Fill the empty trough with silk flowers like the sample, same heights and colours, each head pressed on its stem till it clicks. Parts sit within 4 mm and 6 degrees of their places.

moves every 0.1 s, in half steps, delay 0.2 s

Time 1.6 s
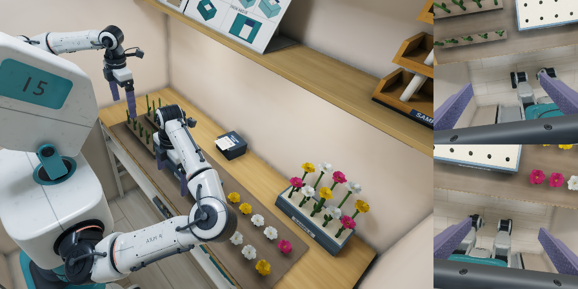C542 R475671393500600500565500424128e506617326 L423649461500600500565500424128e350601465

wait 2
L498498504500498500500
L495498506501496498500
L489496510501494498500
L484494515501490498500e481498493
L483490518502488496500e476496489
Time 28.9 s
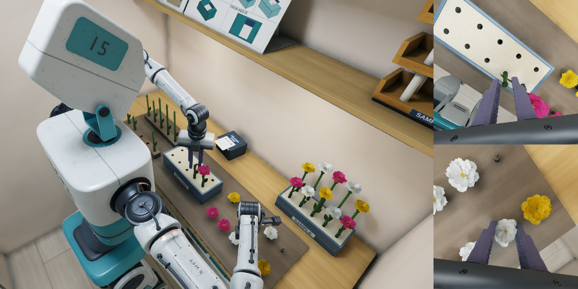C542 R547725357517599498492499400037e519645286 L493696432500600500600500492024e437609478

R501428503 L496444503
R496412503 L493438506
R483424523500500500500 L476460522
R466444548 L459486540e453486533
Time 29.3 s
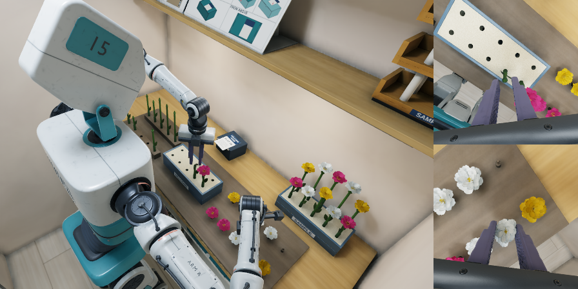C542 R547715357517598498492500400035e518644286 L494688433500600500600500492024e435606478

R454456569 L443500561e436490547
R447458581e561454577 L430504573e423498557
R443458584 L425504575e416506558
R443458584 L424506577e412510552
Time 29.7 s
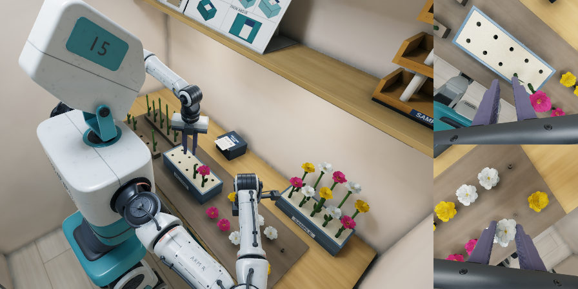C542 R541701367518598498492500400035e525641293 L485682441500600500600500492024e425603485

R441460585 L425506575e408514545
R442458586 L425504575e404518539
R443458584 L424502577e403522532
R443458584502500501500 L426504578e402526525
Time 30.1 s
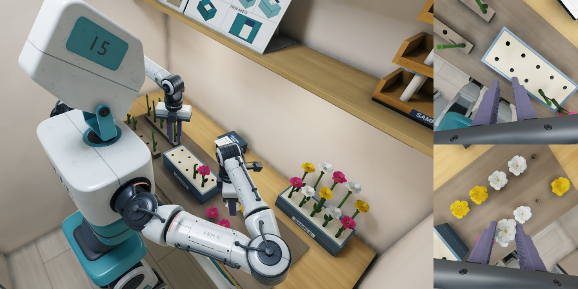C542 R528692385518598498492499400035e537628315 L469684458501600500600499492024e405605497

R443460584 L425506575e403532519
R442462586 L426508574e404536512
R442472587 L427510576e407540505
R441484589 L427514576e410544500
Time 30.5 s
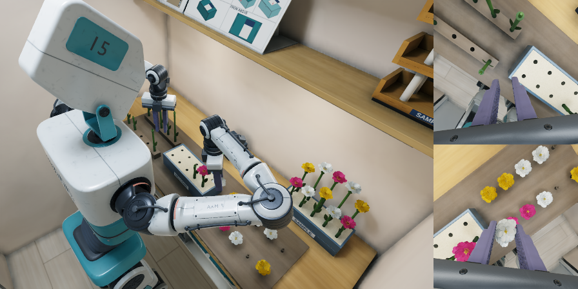C542 R515683404518598498492499400035e539616339 L452685475501600500600499492024e382611503

R442492587 L428518574e415548493
R446496578 L428522574e417550488
R463510556 L428526574e426550483
R481524531 L429528573e432548479
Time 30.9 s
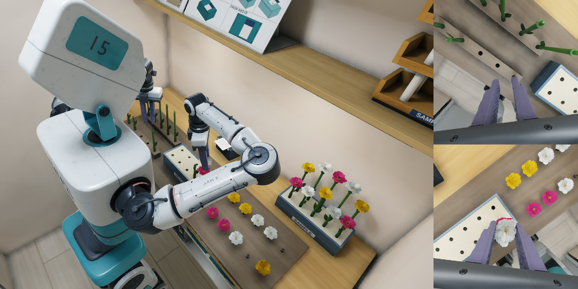C542 R502678424517598498492499400035e533609364 L436688492501600499600499492024e361621503

R495520511 L431528572
L436528567
L447524552
L463516536
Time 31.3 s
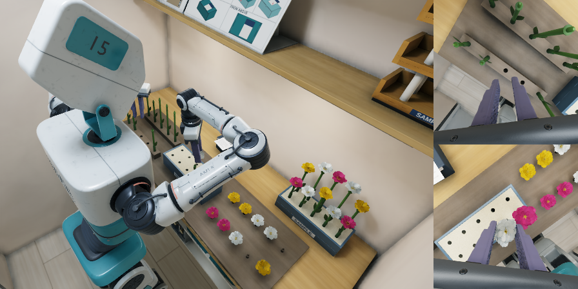C542 R497681432517598498492500400035e530609373 L420694508501600499600499492024e345633498

L482508520
hold
R500500500
hold
